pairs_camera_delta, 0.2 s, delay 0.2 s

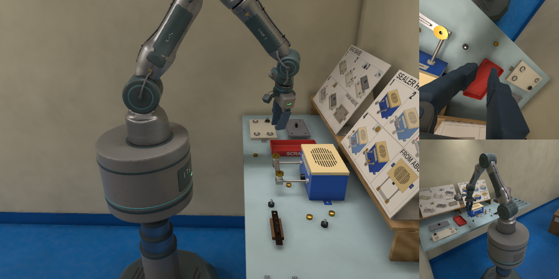R 255 -65 1217, -3 76 65, -25 -64 73, 24. Base. Camera 644, -5 -90 -43

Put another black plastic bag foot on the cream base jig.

position x=+5 y=+46 z=-98 rotation rx=-0.5 ry=-4.6 rz=-2.1 | base forward=+0 left=+0 turn_left=+0.0
